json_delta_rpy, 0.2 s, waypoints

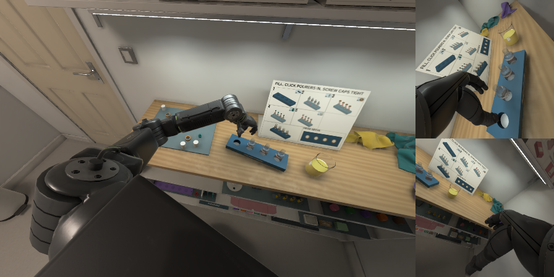R 309 -478 1173, 0 0 -100, 100 0 0, 81, tips 13 -10 103, 18 89 104, 3 90 105, -11 90 102, -24 88 86. L 560 111 983, 3 2 -100, -79 61 -1, 50, tips 13 -8 104, 20 -70 105, 5 -71 105, -9 -34 52, -18 -33 47. Base. Head 32 52. Camera 117 38 1472, 52 33 -78, 53 -85 0

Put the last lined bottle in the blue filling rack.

{"right": {"position": {"x": -0.3, "y": 0.6, "z": 0.4}, "rotation": {"roll": -0.1, "pitch": 0.0, "yaw": 0.0}}, "left": {"position": {"x": -31.2, "y": 67.0, "z": 2.1}, "rotation": {"roll": 0.0, "pitch": 0.4, "yaw": -0.1}, "thumb": {"thumb_x": 0.1, "thumb_y": 0.2, "thumb_z": 0.0}, "index": {"index_x": 0.0, "index_y": -0.2, "index_z": 0.0}, "middle": {"middle_x": 0.0, "middle_y": -0.8, "middle_z": 0.3}, "ring": {"ring_x": 0.0, "ring_y": 0.0, "ring_z": 1.5}, "little": {"little_x": 0.1, "little_y": -0.3, "little_z": 0.8}}, "base": {"forward": -0.1, "left": 0.0, "turn_left": 0.0}}
